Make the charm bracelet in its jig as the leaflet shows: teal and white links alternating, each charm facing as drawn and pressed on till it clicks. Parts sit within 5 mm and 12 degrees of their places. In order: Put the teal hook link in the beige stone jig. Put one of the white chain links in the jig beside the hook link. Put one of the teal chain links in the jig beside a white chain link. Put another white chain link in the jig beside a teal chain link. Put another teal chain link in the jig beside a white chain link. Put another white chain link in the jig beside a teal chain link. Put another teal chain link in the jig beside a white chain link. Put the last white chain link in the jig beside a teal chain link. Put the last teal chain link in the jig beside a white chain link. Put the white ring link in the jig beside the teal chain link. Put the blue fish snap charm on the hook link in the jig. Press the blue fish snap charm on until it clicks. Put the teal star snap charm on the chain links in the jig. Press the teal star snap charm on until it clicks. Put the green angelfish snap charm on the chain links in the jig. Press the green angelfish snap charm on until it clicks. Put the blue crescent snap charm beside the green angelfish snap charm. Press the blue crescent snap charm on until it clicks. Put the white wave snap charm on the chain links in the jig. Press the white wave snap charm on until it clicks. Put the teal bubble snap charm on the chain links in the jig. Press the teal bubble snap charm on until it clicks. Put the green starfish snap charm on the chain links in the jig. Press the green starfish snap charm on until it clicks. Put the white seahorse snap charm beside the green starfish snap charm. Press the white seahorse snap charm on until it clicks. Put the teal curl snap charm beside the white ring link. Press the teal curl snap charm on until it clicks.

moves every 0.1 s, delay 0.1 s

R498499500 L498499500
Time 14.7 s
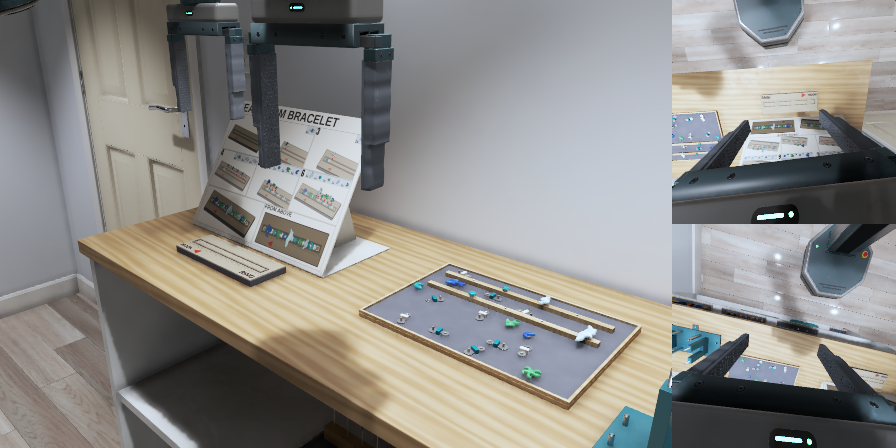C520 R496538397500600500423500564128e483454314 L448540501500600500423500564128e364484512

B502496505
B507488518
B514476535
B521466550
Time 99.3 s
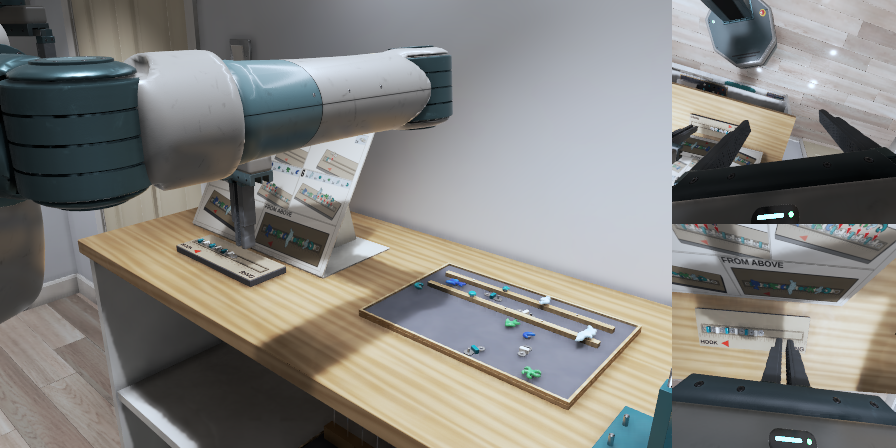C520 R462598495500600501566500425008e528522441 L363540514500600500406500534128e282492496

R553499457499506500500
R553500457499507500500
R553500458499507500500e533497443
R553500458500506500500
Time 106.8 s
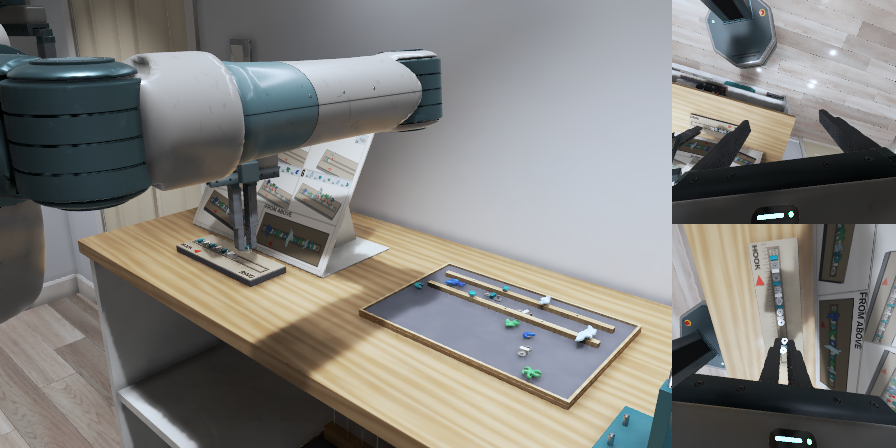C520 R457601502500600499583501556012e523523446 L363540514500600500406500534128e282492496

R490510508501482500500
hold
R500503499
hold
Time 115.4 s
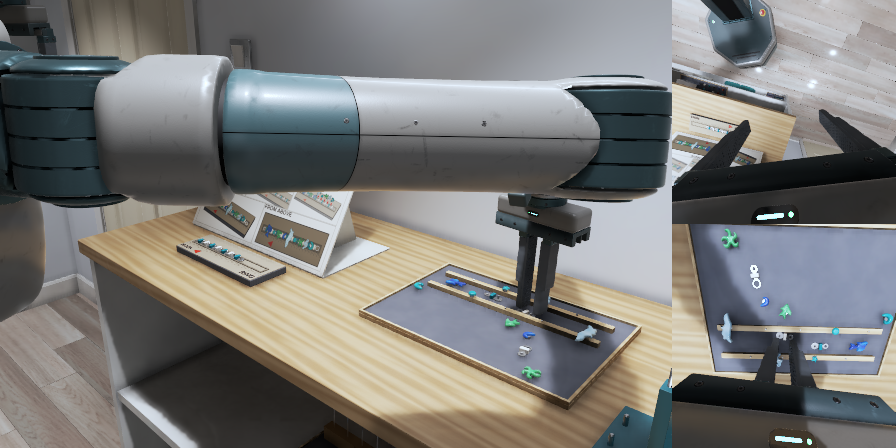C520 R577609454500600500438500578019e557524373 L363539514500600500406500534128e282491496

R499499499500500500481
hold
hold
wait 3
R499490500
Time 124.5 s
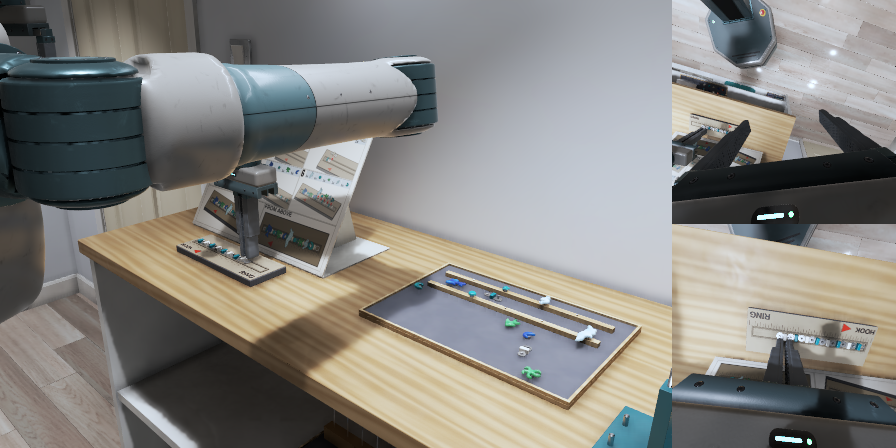C520 R460606505500600500429500570005e522525447 L363540514500600500406500534128e282491496

hold
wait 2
R500499499500500500510
R500499499500500500504
hold
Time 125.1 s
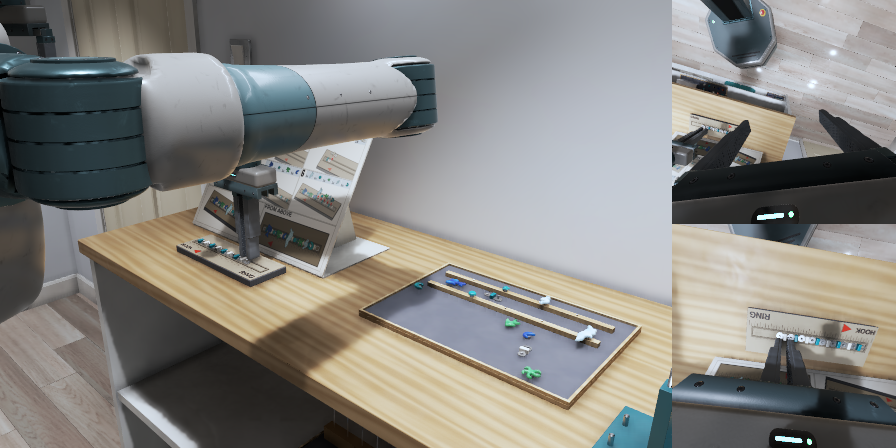C520 R460607505500600500429500570015e521525447 L363540514500600500406500534128e282491496

hold
hold
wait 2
R501491499
R500484496500501500500
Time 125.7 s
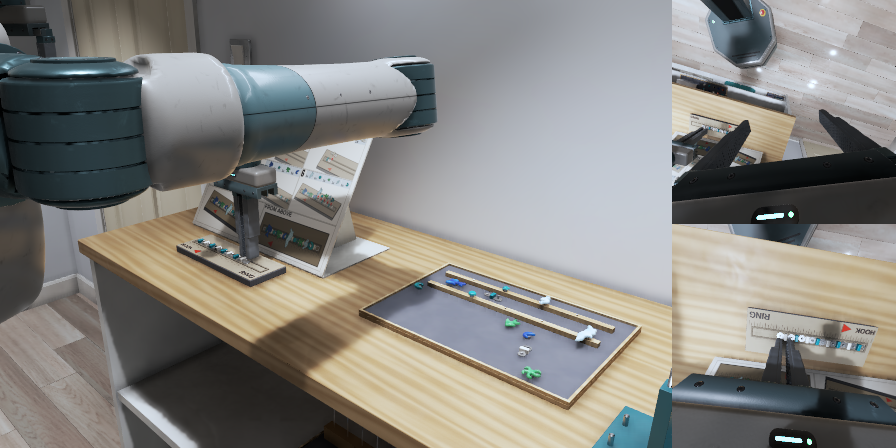C520 R460607505500600500429501570008e521525448 L363540514500600500406500534128e282491496

R495478486501505500500
R493479473500511500500
R505482461500517500500
R523487454500522501500
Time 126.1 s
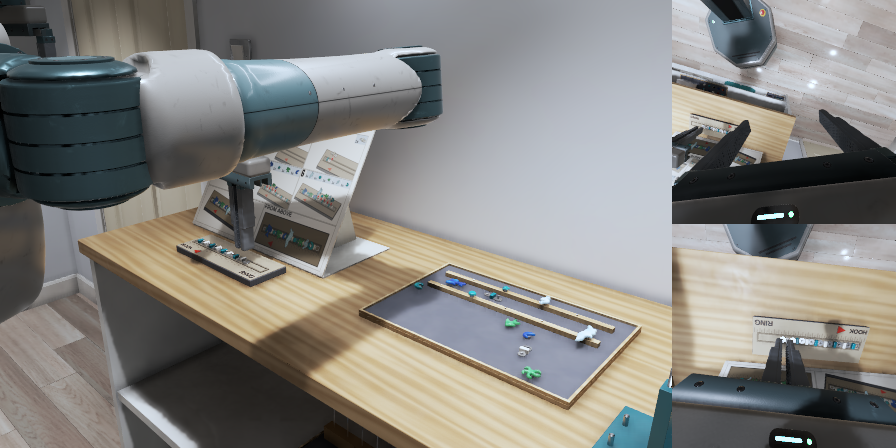C520 R458600499501600500434500575008e523522446 L363540514500600500406500534128e282491496

R541492454500525501500e539493456
R551496458500526501500
R556498463499526500500
R558499466499526500500
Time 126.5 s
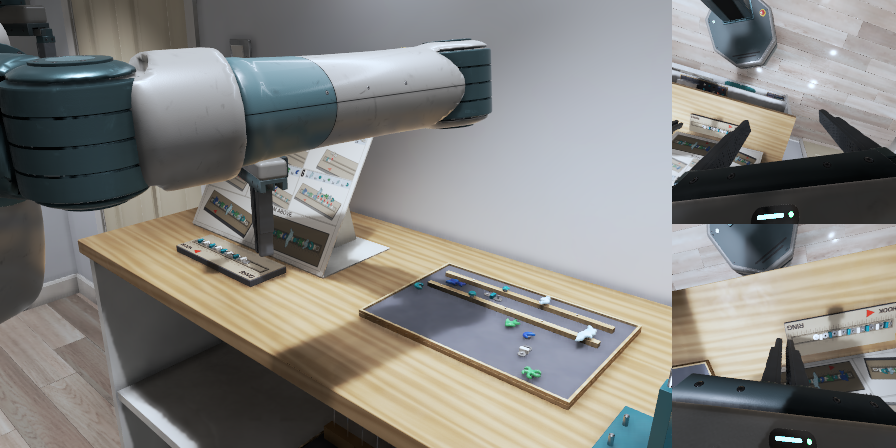C520 R472597484500600501459499591008e535519432 L363539514500600500406500534128e282491496

R559500469499526500500
R560501470500526500500
R561501472500526500500
R562501474500526500500e521500446
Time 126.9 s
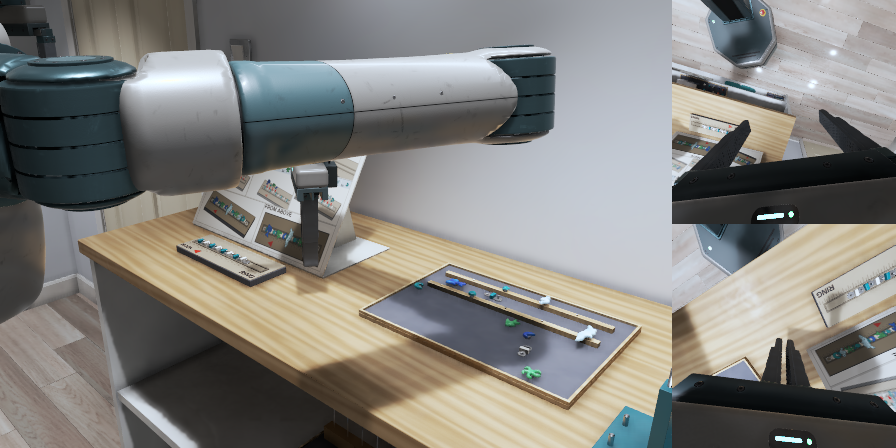C520 R492598474500600500489500599008e547520412 L363539514500600500406500534128e282491496

R562501476499526500500e518499449
R562501477499526499500e512500452
R563502479500526499500e509502455
R563502480500526499500e508501458
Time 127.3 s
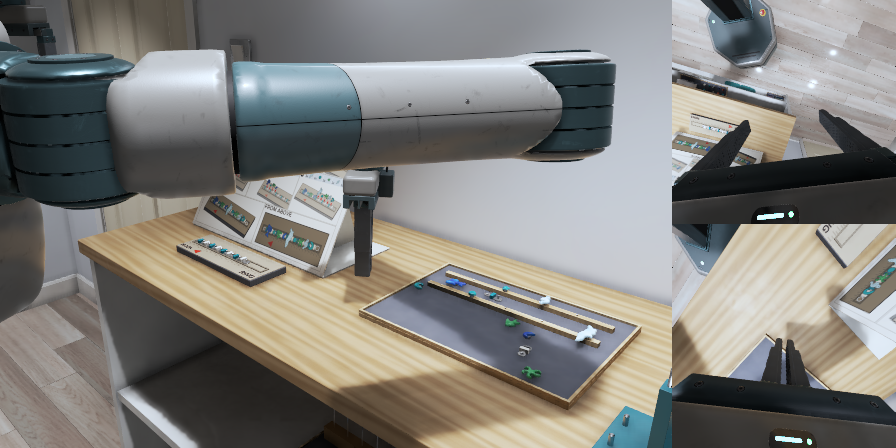C520 R514598465499600500521500598008e554520393 L363540514500600500406500534128e282491496

R564502482500526499500
R564502484500526499500
R564503487500526500500
R564504490500526500500
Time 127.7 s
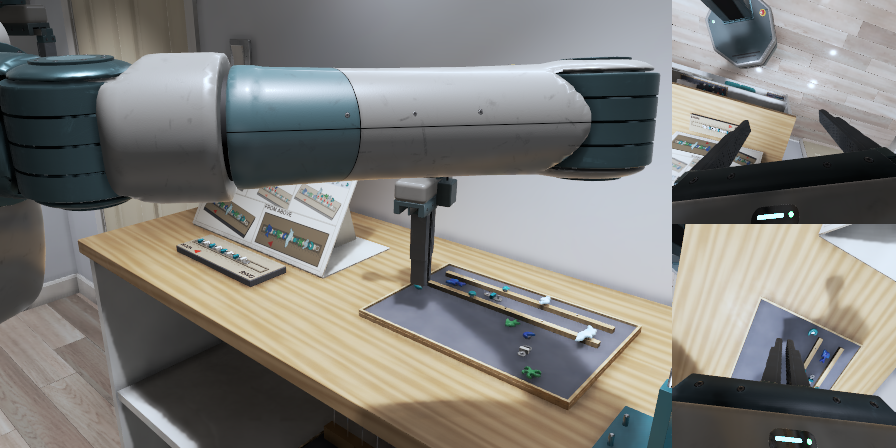C520 R537599459500600500550500586008e556521378 L363539514500600500406500534128e282491496

R564506496500526499500
R562508501500526499500
R552509508500526499500e500501513
R539510512500525499500
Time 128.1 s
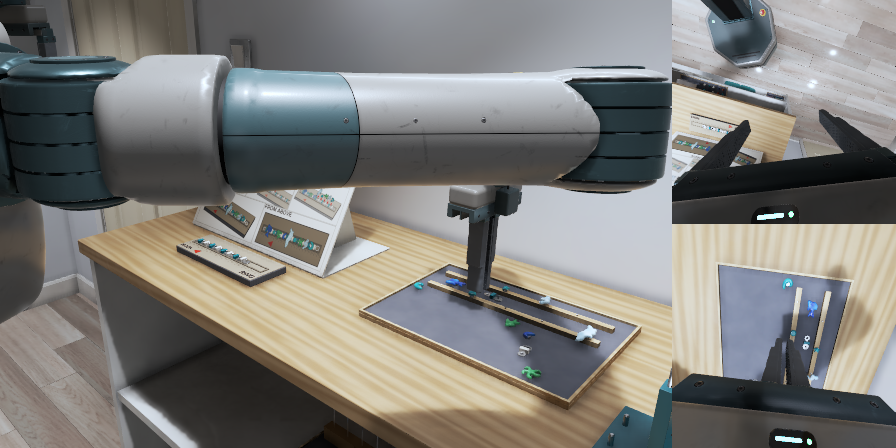C520 R559602458499600500575501566008e557522374 L363539514500600500406500534128e282491496

R524508512500520499500
R513505509500515499500
R506502505
hold
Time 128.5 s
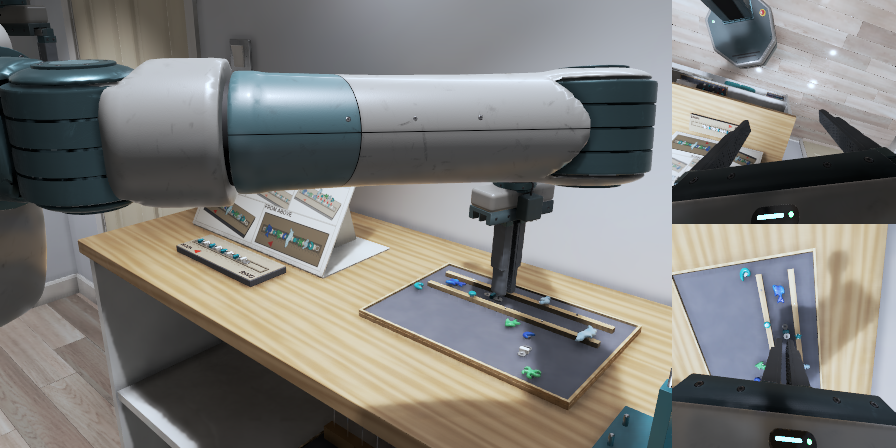C520 R568605462499600500588501547008e556523378 L363539514500600500406500534128e282491496

R500500501501501499500
R499499500
hold
hold
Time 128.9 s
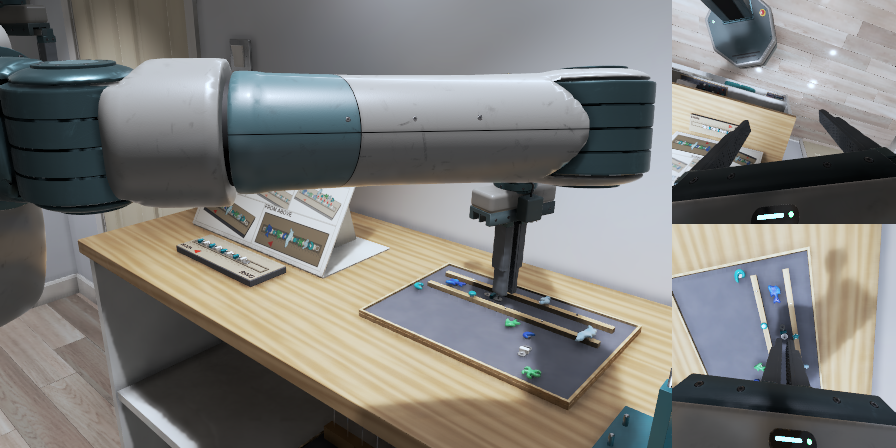C520 R568605462500600500589500545008e556523379 L363539514500600500406500534128e282491496

hold
hold
R498499500
hold
R497498500
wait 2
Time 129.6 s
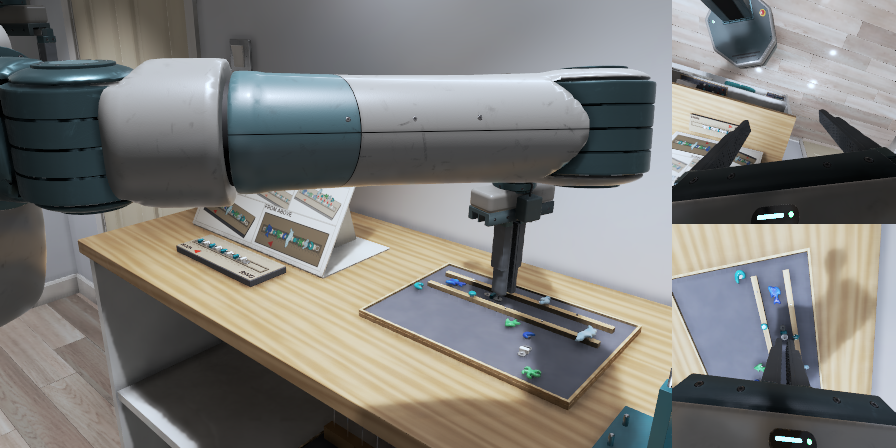C520 R568605463500600500589500545008e556523379 L363539514500600500406500534128e282491496

R499499499
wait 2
R499500499
R499502500
R499504500
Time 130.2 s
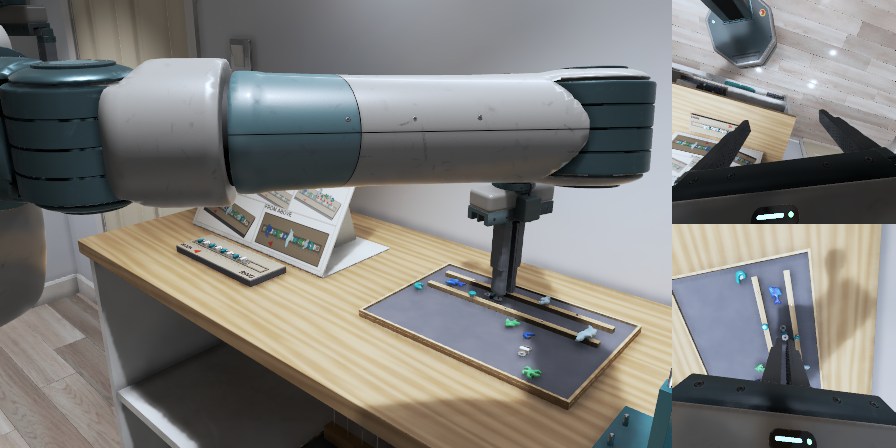C520 R567605463500600500589500545008e556523379 L363539514500600500406500534128e282491496

R499505500
R499505499
R499505499
R499505499
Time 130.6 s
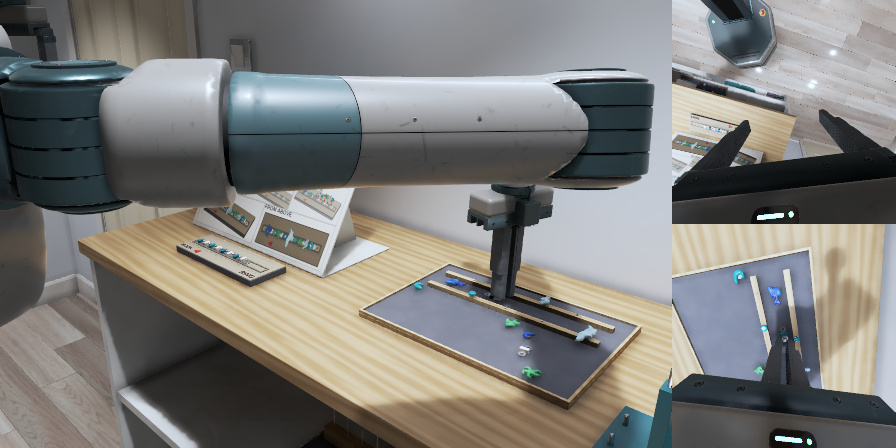C520 R567607463500600500589500545008e556523379 L363539514500600500406500534128e282491496

R499504499
hold
hold
hold
